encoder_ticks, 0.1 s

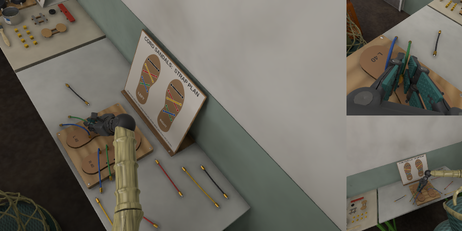R joints 92 45 90 109 -45 -63 -63, 629 13 89, -34 69 -64, 89 45 0, 10. Torso joints 516. Base. Camera 456 -715 1206, 37 43 -82, 83 -55 8
3094,2556,3075,3284,1538,1333,1328,10,516,0,0,2048

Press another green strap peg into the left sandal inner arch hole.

3094,2555,3074,3284,1538,1333,1328,0,516,0,0,2048
